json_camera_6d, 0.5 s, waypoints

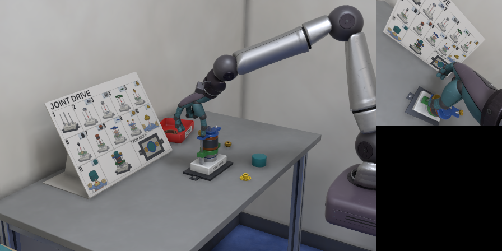R 7 12 1692, 1 94 35, -84 -18 51, 65, tips 15 1 124, 24 81 125, 7 81 125, -10 40 66, -21 39 60. Base. Camera 749, 0 -94 -35
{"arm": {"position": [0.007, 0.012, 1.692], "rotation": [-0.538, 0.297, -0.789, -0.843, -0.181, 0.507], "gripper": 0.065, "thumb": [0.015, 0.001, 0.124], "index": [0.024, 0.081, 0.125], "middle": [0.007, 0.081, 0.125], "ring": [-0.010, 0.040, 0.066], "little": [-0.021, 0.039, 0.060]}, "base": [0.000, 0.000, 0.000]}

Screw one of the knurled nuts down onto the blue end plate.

{"arm": {"position": [0.006, 0.005, 1.713], "rotation": [-0.540, 0.296, -0.788, -0.842, -0.183, 0.508], "gripper": 0.049, "thumb": [0.017, 0.018, 0.124], "index": [0.024, 0.081, 0.125], "middle": [0.007, 0.082, 0.125], "ring": [-0.010, 0.041, 0.066], "little": [-0.021, 0.039, 0.060]}, "base": [0.000, 0.000, 0.000]}
